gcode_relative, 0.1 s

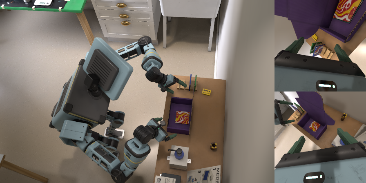R 596 -151 274, 48 52 -71, 74 -67 1, 110. L 619 158 156, 72 -1 -69, -69 -9 -72, 104. Base. Camera 703 -642 1615, -20 45 -87, 97 19 -13

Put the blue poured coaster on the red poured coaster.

T2 G91 G1 X3.9 Y13.1 Z-9.8 A-7.9 B-0.4 C6.5 S103.9
